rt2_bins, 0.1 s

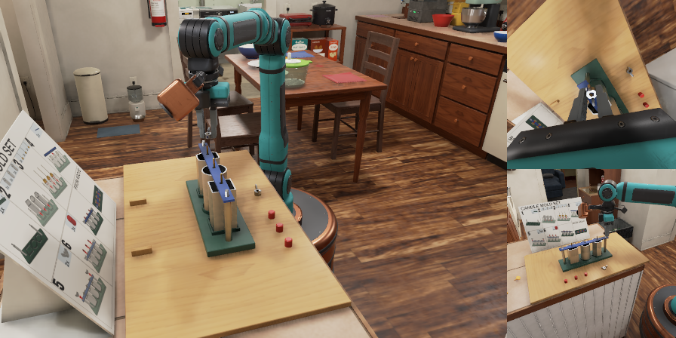R 615 -202 168, -1 1 -100, 8 100 1, 17. Base. Camera 1549 -106 537, -89 1 -45, 2 100 -1

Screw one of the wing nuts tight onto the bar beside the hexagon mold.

0 128 128 128 128 128 128 255 128 128 128
